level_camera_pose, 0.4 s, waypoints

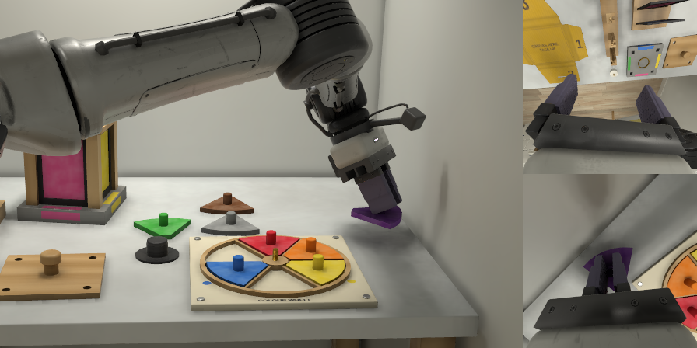R 190 356 1102, 44 87 -24, -47 0 -88, 13. L -564 131 972, 2 100 1, 98 -1 -18, 94. Camera 420, 1 28 96, 100 -3 0
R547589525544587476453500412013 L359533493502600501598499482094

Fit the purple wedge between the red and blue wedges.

R541585523550587497495500400000
